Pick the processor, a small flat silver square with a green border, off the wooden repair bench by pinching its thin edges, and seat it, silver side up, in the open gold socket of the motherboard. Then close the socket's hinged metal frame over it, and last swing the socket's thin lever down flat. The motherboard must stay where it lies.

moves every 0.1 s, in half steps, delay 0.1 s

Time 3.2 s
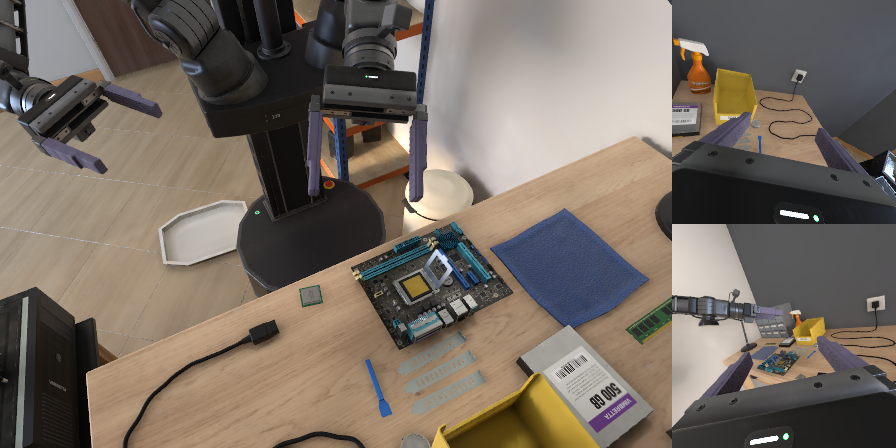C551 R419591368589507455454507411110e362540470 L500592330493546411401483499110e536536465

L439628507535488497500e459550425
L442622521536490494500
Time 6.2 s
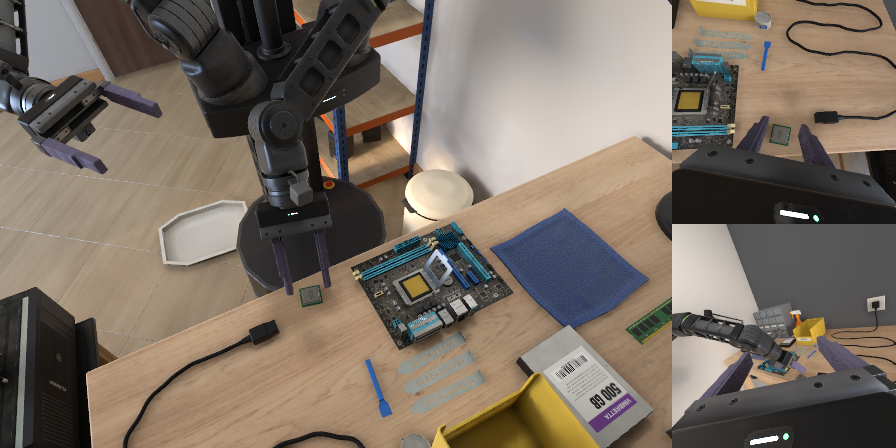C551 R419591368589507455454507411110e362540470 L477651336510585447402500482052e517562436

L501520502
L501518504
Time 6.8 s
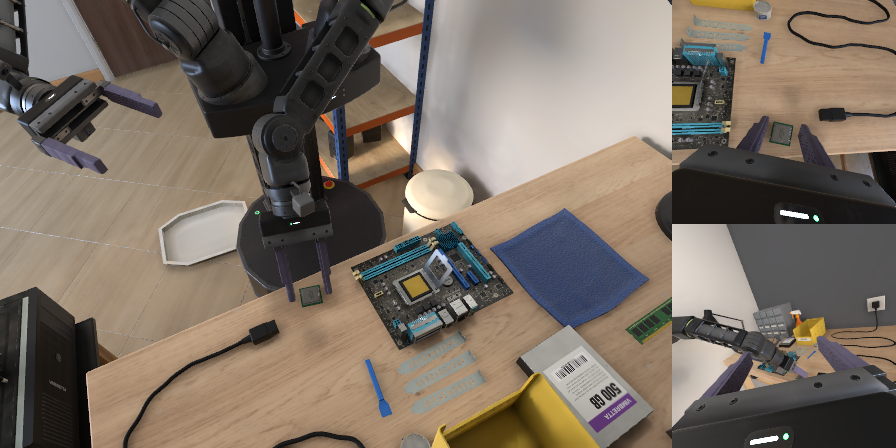C551 R419591368589507455454507411110e362540470 L477656336510585447402500482052e517565435

hold
hold
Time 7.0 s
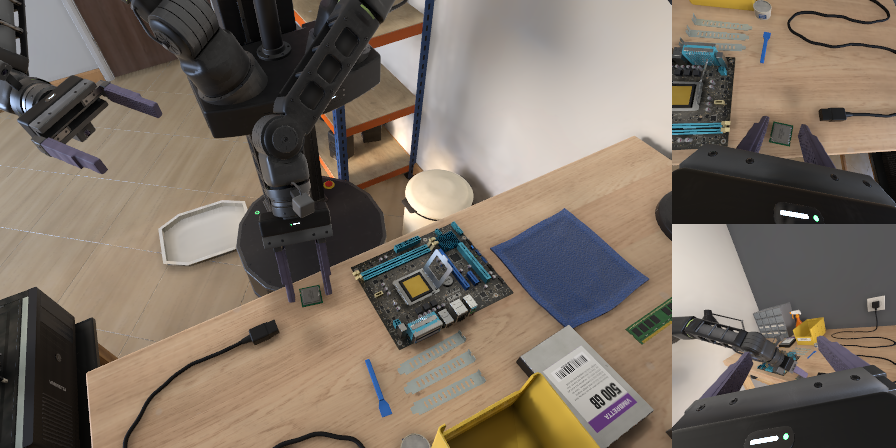C551 R419591368589507455454507411110e362540470 L477656336510584447402500482052e517565435

L501500502
L501504504
L501506504
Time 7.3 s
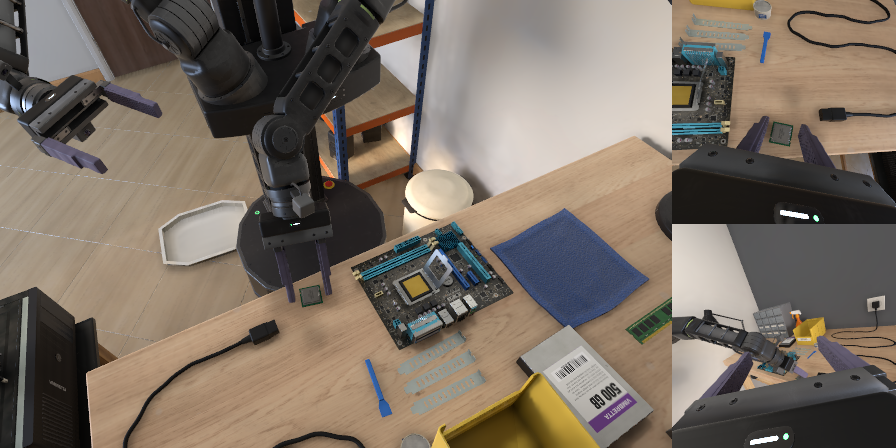C551 R419591368589507455454507411110e362540470 L477657336510584447402500482052e517565435

L501506502
L501506502
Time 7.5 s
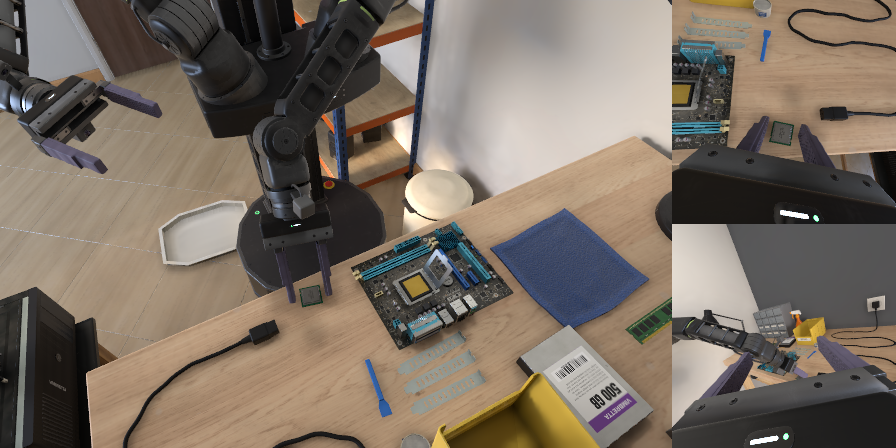C551 R419591368589507455454507411110e362540470 L477658337510584447402500482052e516565435

L501506504
L501504504
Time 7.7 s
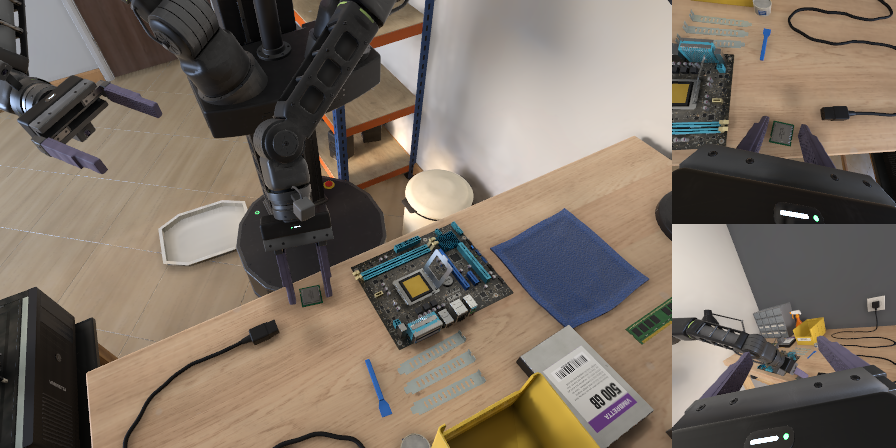C551 R419591368589507455454507411110e362540470 L477658336510584447402500482052e516566435

L501504502
L501504502
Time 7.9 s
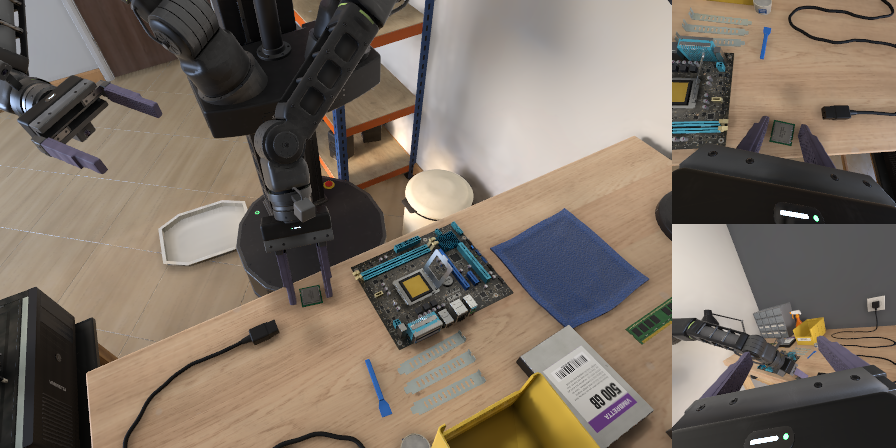C551 R419591368589507455454507411110e362540470 L477659337510584447402500482052e516566435

L501504502
L501506502
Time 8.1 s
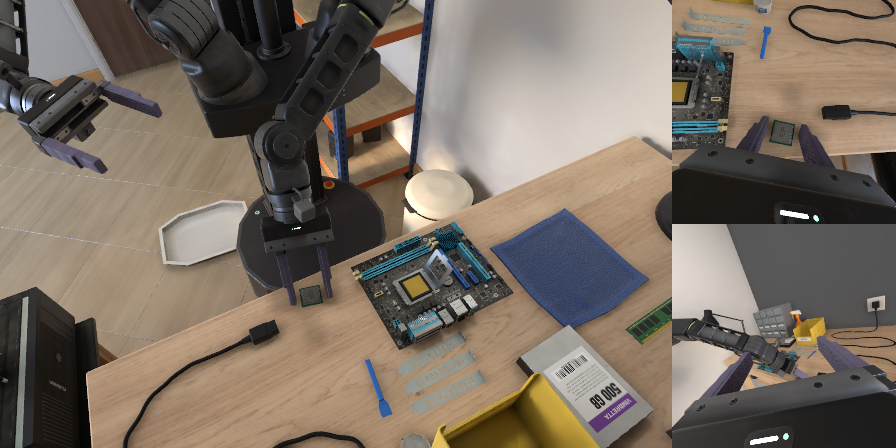C551 R419591368589507455454507411110e362540470 L477659337510584447402500482052e516566435

L501498502
hold
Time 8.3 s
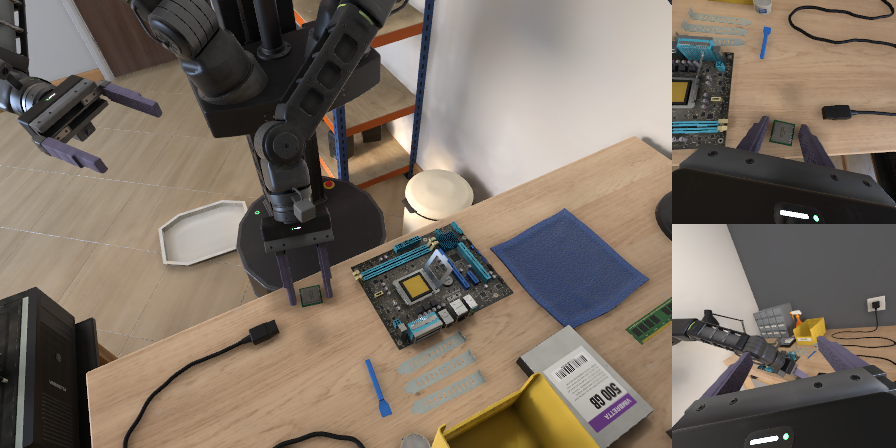C551 R419591368589507455454507411110e362540470 L477659337510584447402500482052e516566434

hold
hold
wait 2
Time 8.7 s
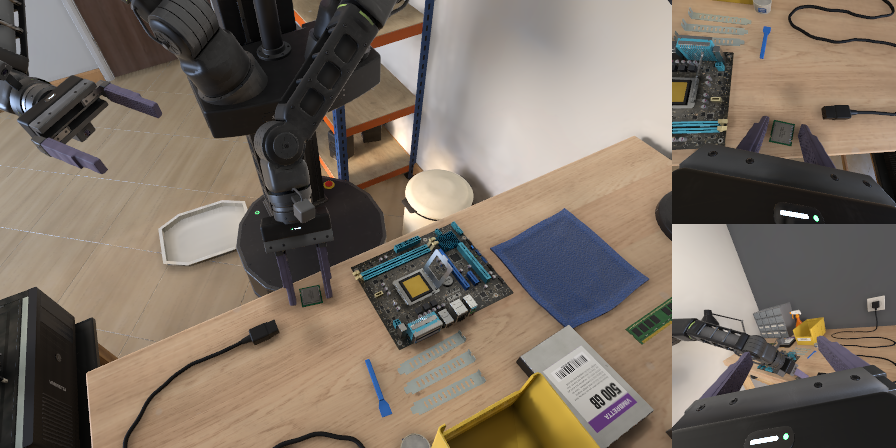C551 R419591368589507455454507411110e362540470 L477659337510585447402500482052e516566434

L501496502
L501494502500500500472
hold
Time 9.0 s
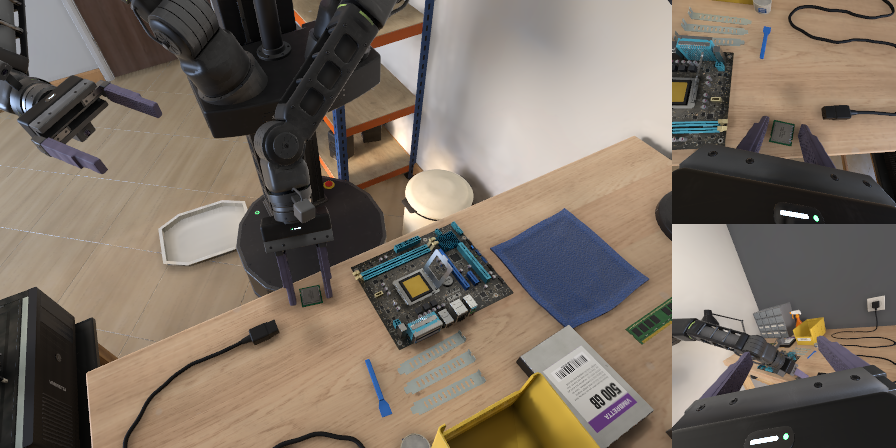C551 R419591368589507455454508411110e362540470 L477659336510585447402500482052e516566435

hold
hold
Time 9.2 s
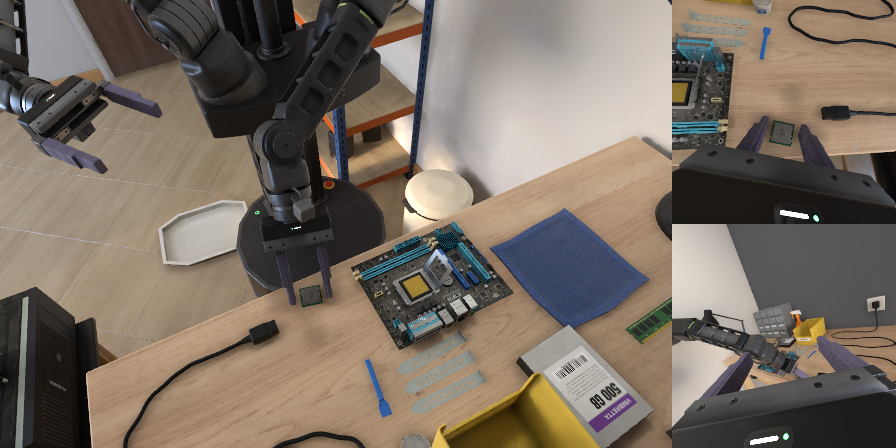C551 R419591368589507455454507411110e362540470 L477659336510585448402500482052e516566435

hold
hold
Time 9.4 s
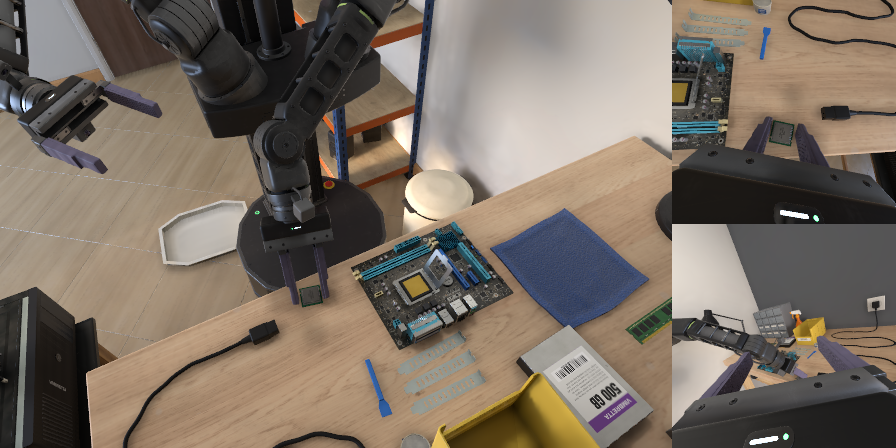C551 R419591368589507455454507411110e362540470 L477659336510585448402500482037e516566435

hold
hold
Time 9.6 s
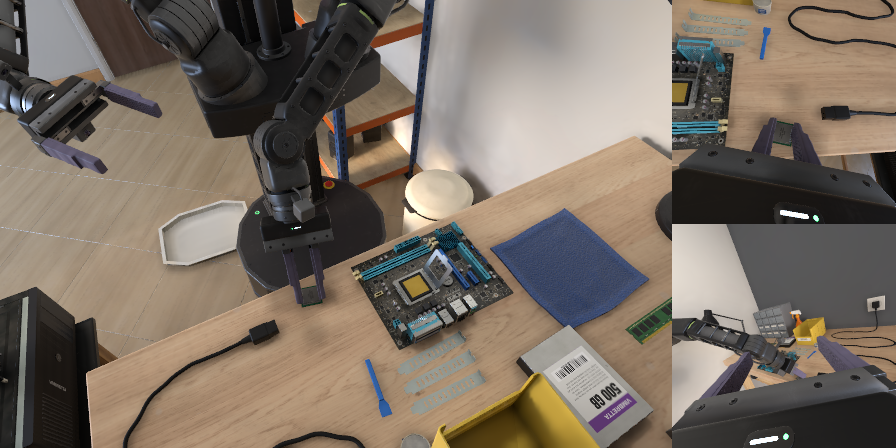C551 R419591368589507455454507411110e362540470 L477659336510585448402500482027e516566435

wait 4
L501492504
L501484504
L503470503500508500500
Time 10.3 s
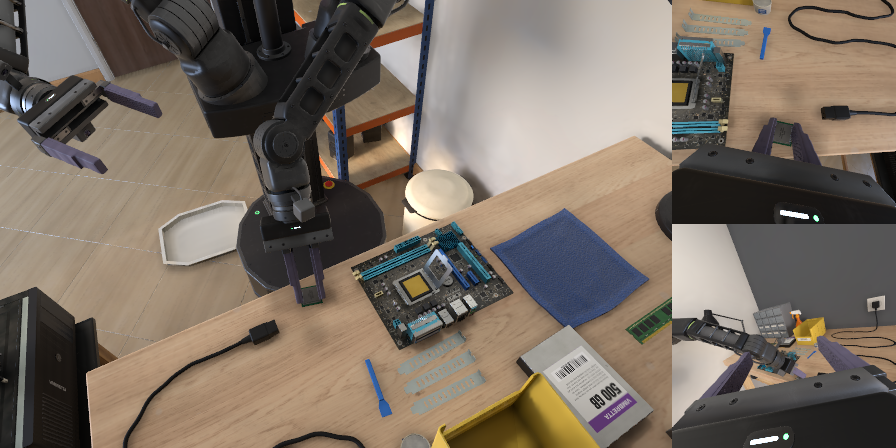C551 R419591368589507455454508411110e362540470 L477658337510585447402500482027e516566435

L509460503498520501500
L525456506496538501500
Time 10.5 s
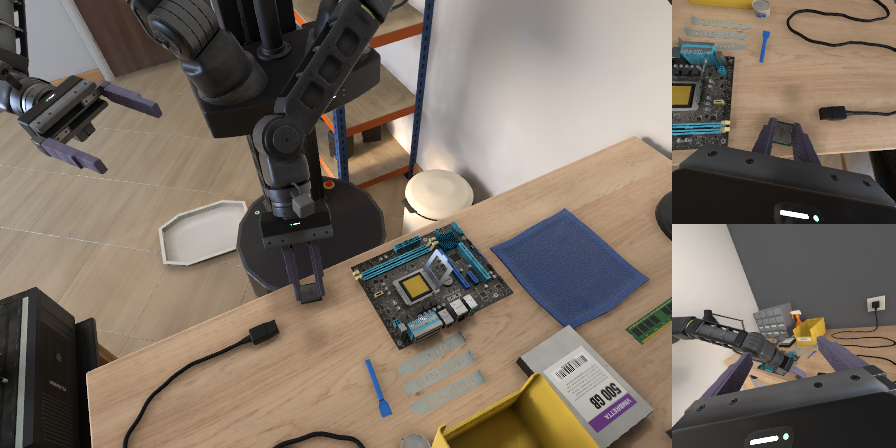C551 R419591368589507455454508411110e362540470 L477656337508585447401500484027e518564436

L540460512494554500500
L554474516494560500500
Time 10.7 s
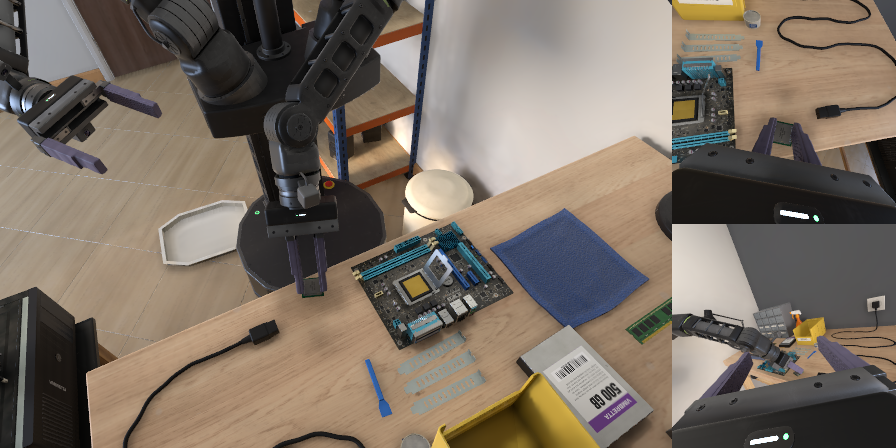C551 R419591368589507455454508411110e362540470 L480651337501584445400500498027e524561438

L561490518494562502500
L564498517494562502500
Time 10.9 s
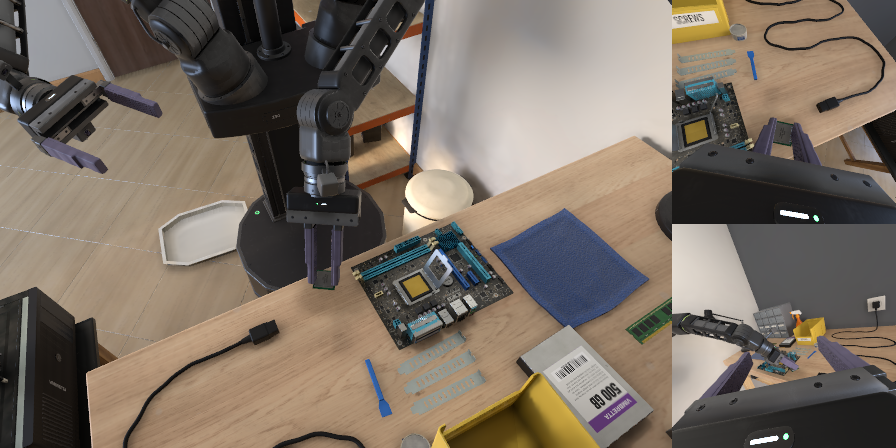C551 R419591368589507455455507411110e362540470 L485648339489583445402501520027e535560443

L564500517492562502500
L567500518492562502500
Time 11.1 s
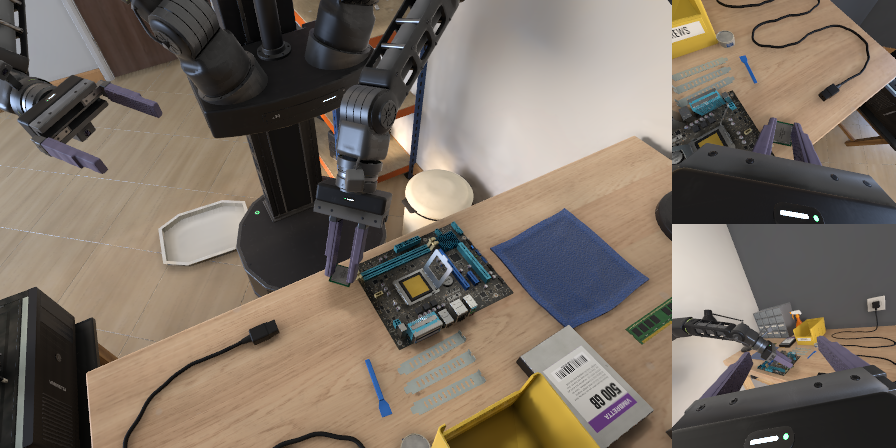C551 R419591368589507455454507411110e362540470 L492648340476581447410501543027e547566447

L569500517492562501500
L567504512492562501500
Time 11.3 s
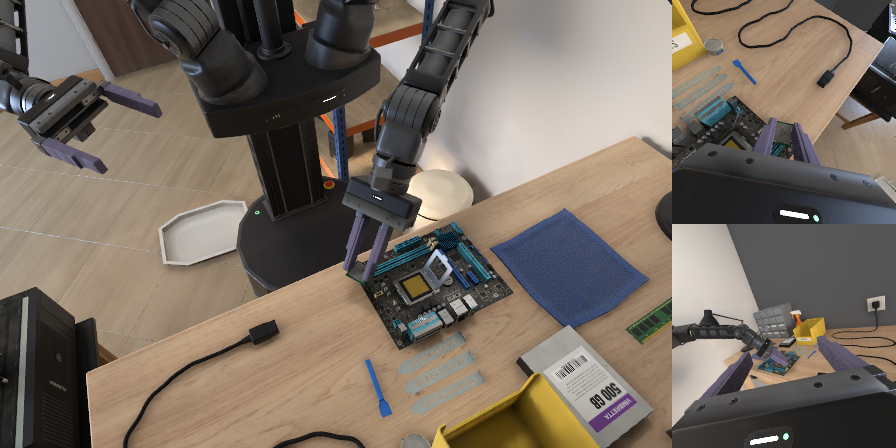C551 R419591368589507455454507411110e362540470 L500648342463580452422502563027e557575451

L565510506494558500500
L553516495496542499500
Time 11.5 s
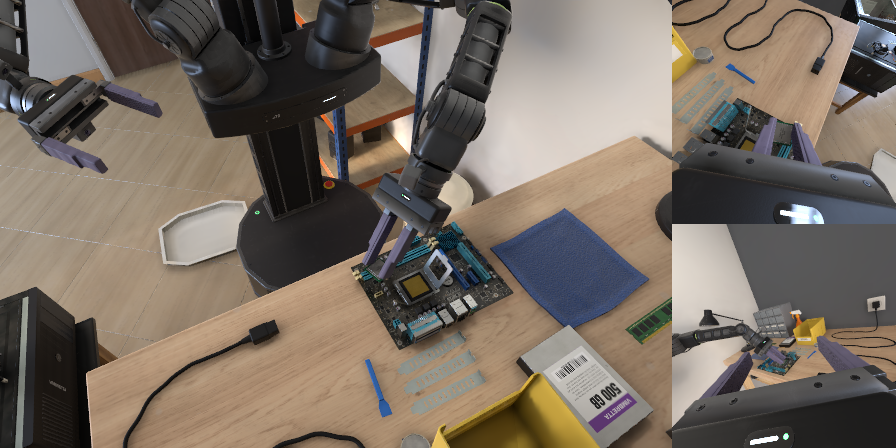C551 R419591368589507455454507411110e362540470 L507648343453578460439504579027e561585452

L537520486496526499500
L527518485497512499500
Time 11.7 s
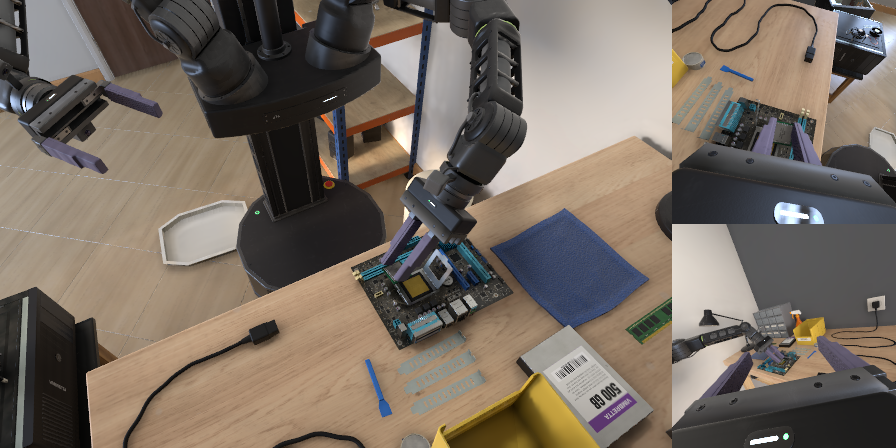C551 R419591368589507455454507411110e362540470 L514650342446577467453505588027e559592449

L517510488
L510504492
